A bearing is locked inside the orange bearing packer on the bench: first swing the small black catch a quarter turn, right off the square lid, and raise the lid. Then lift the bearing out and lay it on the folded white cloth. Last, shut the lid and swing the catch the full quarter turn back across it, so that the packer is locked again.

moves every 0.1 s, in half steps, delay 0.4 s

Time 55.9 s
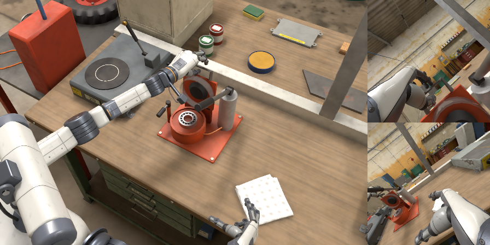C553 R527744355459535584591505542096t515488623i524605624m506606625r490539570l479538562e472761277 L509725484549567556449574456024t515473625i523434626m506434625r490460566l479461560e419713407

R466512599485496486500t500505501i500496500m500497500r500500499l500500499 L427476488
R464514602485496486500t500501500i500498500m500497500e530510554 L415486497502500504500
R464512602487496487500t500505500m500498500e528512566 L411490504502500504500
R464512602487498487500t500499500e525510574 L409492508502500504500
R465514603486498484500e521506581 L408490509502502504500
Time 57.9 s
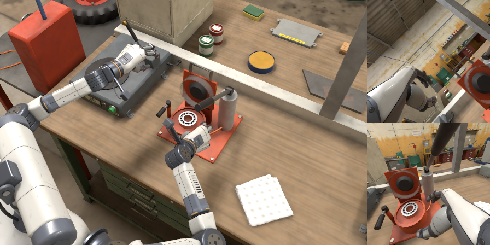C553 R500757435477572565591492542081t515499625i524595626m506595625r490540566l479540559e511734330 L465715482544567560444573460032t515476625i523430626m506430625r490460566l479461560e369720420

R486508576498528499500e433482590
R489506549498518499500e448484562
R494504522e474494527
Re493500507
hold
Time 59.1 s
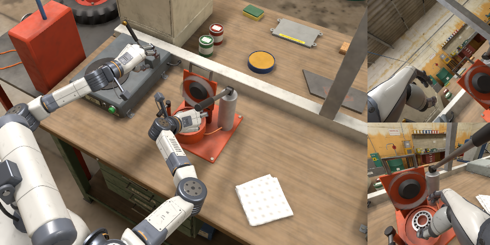C553 R497760456494574567598492517081t515499625i524595626m506595625r490540566l479540559e498722356 L464715482544567560444573460032t515476625i523430626m506430625r490460566l479461560e369720420

R498524511e487496513
R496546521e474494524
R496548526e468498525
R499542521t500503500i500496500m500495500e470498526
R498534515e473498521
R500526512i500496500e477498519
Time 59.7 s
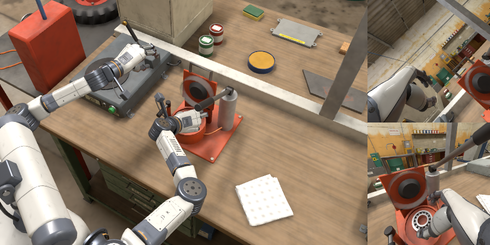C553 R496765458494574567598492517081t515499625i524595626m506595625r490540566l479540559e495722358 L464715482544567560444573460032t515476625i523430626m506430625r490460566l479461560e369719420

R499516506i500501500m499500500
R501506503t500504500i500498500m500497500
Rt500502500i500499500m500499500
Rt500503500i500498500m500497500
Rt500512500i500494500m500493499r500501498l500500498
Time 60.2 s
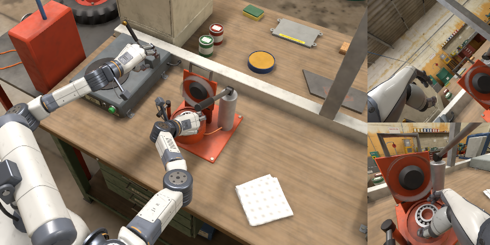C553 R496774462494574567598492517074t515502625i524591626m506590625r490540566l479540559e489722362 L464715482544567560444573460032t515476625i523430626m506430625r490460566l479461560e369720420

Rt501523498i499488500m500488498r500500497
Rt501527498i499487500m500486498l501500497
Rt502528496i499487499m500482497r500500497
R501500498t502529496m500481497r500500497l501501498
Rt502530495m500478496l500500498
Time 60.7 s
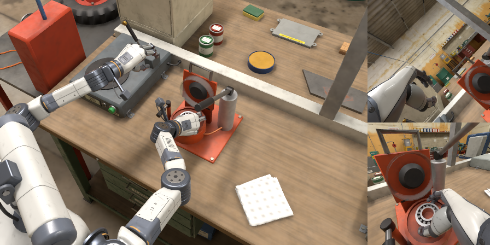C553 R496774462494574567598492517065t515507625i523586626m506588625r490541564l479540558e489722362 L464715482544567560444573460032t515476625i523430626m506430625r490460566l479461560e369720420

Rr500500497l500500498
hold
R501496498t501529495r500501497l500501498
R501478498e510480499
R501460491500498500500e526462492
R504460463500488500500r500501498l500501498e560460471
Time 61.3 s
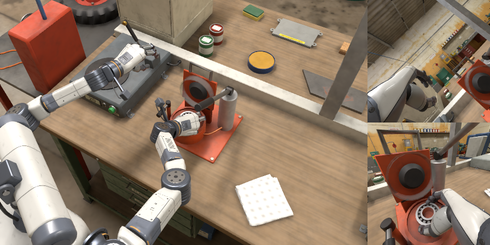C553 R496774462494574567598492517060t516509625i524580625m506588625r490540560l479540554e489722362 L464715482544567560444573460032t515476625i523430626m506430625r490460566l479461560e369720420

R508476432500478500500
R512488411500470500500
R513492402500464500500t500529495r499502499 L500498500
R518496398499464502500
R529498403499468502500
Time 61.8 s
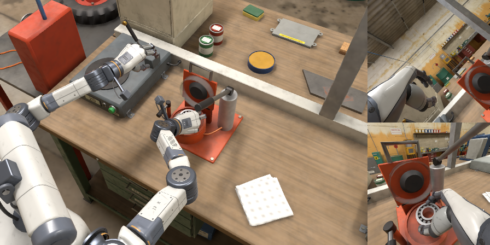C553 R496768457491574566597492523060t516509625i523580625m505588625r490541557l478541552e501714356 L464715482544567560444573460032t515476625i523430626m506430625r490460566l479461560e368720420

R544502412500480500500e543502395
R555506421500498500500e526538396
R570510428500508500500e512556400
R583514433500512500500e504542413
R586514435500512500500e501518426
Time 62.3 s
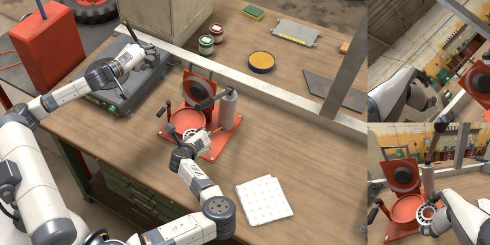C553 R503767429472574561586492550060t515509625i523580625m505588625r490543556l478542551e519711328 L464715482544567560444573460032t515476625i523430626m506430625r490460566l479461560e368719420

R585514437500512500500e500502434
R585514437500512500500e499496443
R586514435500512500500
R585514437500512500500
R586514435500514500500
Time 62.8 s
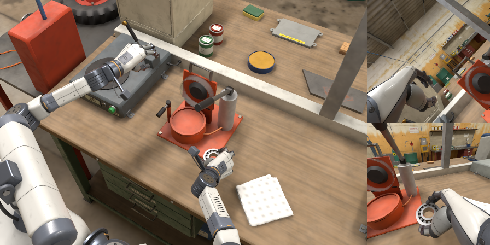C553 R525770411478574563591492541060t515509625i523580625m505589625r490543556l478542551e521719305 L464715482544567560444573460032t515476625i523430626m506430625r490460566l479461560e368719420

R586514435500514500500
R585514437500512500500
R568518450500510500500
R544526466498508499500e494518491
R521532485e493530500
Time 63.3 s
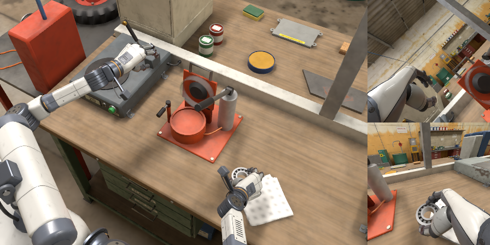C553 R546774396485574565595492531060t515509624i523580625m505589625r490543556l478542551e520717293 L464715482544567560444573460032t515476625i523430626m506430625r490460566l479461560e368719420

R506540494e491538504
R500528500e492532505
hold
hold
hold
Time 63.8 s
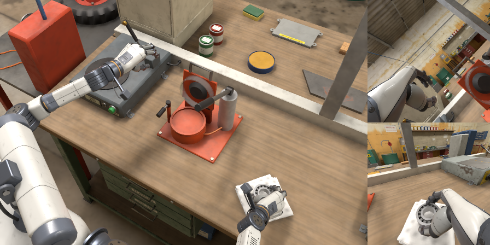C553 R560783387489575566596492525060t515509624i523580625m505589625r490543556l478542551e518722291 L464715482544567560444573460032t515476625i523430626m506430625r490460566l479461560e368719420

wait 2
R500500500
R500504500
R498508499
R498510499
R500510500
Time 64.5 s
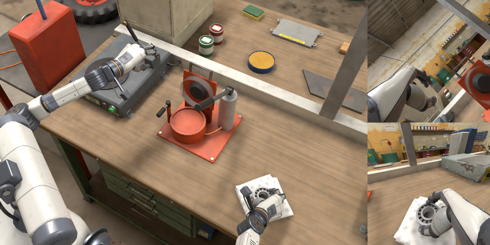C553 R560784386489575566596492525060t515509624i523580625m505589625r490543556l478542551e518724291 L464715482544567560444573460032t515476625i523430626m506430625r490460566l479461560e369719420

R500512500
R500498500
hold
hold
hold
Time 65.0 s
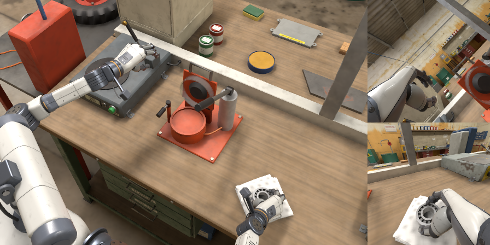C553 R560786386490574566596491525060t515509624i524580625m506588625r490543556l478542551e517726292 L464715482544567560444573460032t515476625i523430626m506430625r490460566l479461560e369719420

hold
hold
R498500499t501520498i499495500m501486498
R499498497t500505500i500499500m500496500
Rt500498500i500502500m500501500
Rt500496500i500504500m500503500
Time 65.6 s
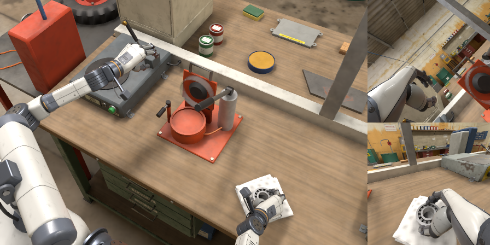C553 R560786386490575566596491525060t515509624i524580625m506589625r490543556l478542551e517726292 L464715482544567560444573460032t515476625i523430626m506430625r490460566l479461560e369719420

Rt500493500i500510500m500506500r500499501l500500501
Rt501486499i500518499m500515499r500498504l500498504
Rt501490500i500514500m501510500l500499503
Rm501502500r500499506l501498505
Ri500503500m501497500l501500503
R499484497t500493499i500505500m500504500l500500503 L518502497
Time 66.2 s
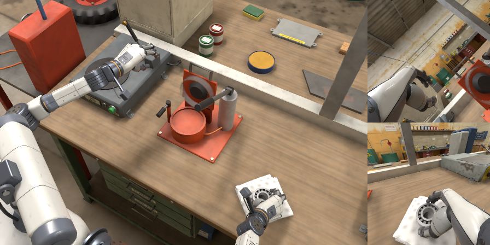C553 R560785386490575566596492525085t515497624i524594625m506600625r490541558l478541553e517725291 L464715482544567560444573460032t515476625i523430626m506430625r490460566l479461560e369719420

R501460494r500500502l500500502e502480482 L546502493498500499500
R504442486i500505499m500506500r500500502 L575504489498500496500
R503436476r500500502l501500501 L594506487496500495500
R505436468r500500502l501500501 L607506486496500495500
R506442464 L610504485497500493500
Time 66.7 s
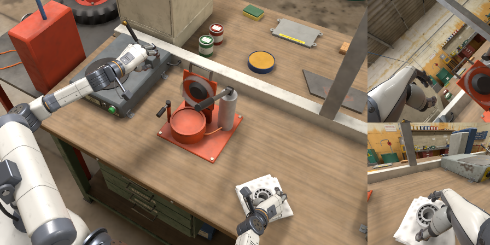C553 R560780385490575566597492525096t515489623i524604625m506605626r490541563l478540558e517723290 L471715481544567559445573459032t515476625i523430626m506430625r490460566l479461560e373720420

R506448464r500499501 L600508490
R505456468l500499501 L581512498498500496500
R502470478 L560518509
L542526519t500498500i500502500m500501500
R500498500 L529530525501500498500t500497500
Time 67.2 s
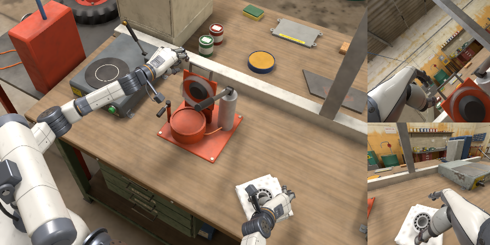C553 R562764377490575566596491525096t515487623i524605625m506606626r490540566l479540559e517711280 L498718478547568557448573456032t515476625i523430626m506430625r490460566l479461560e399720417

R501500503502500501500 L522530525t500491498i500504499m500504499r500500499l500500499
R500500500 L515520518t500496499i500502499m500501499r499500500l500501500
L506508509t500491498i500505499m500504499r500500498l500500499
Lt500501500i500500501m500500501r500500501l500500501
Lt500495499i500502500m500503500r500500499l500500499
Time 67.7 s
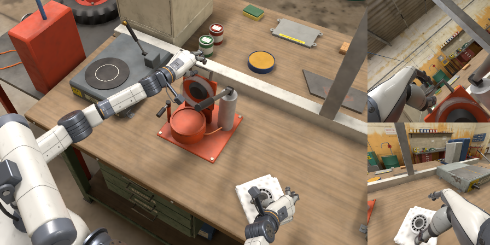C553 R562761375489574566596492525096t515487623i524605625m506606626r490540566l478539560e516707278 L508725483548568556448573456024t515471624i523433625m506432625r490460566l479461559e415715409

Lt500500502i500503501m500503501r500500501l500500501
Lt500500501i500505500m500504500
Lt500500501i500504500m500504500
Lt500496500i500506500m500505500
Lt500496500i500505500
Lt500496500i500505500m500504500
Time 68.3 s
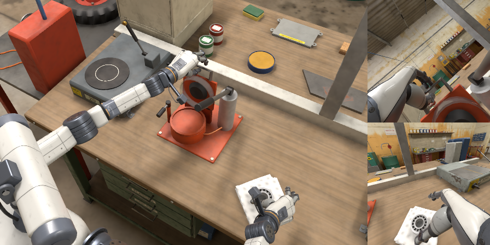C553 R562761375489574566596492525096t515487623i524605625m506606626r490540566l478539560e516707278 L509726484548567556449574456016t515467624i523437626m506436625r490460566l479461559e418714408

Lt500496500i500506500m500505500
Lt500496500i500506500m500505500
Lt500496500i500501499m500505500
Lt500501500m500505500
Lt500495498i499505498m500501499
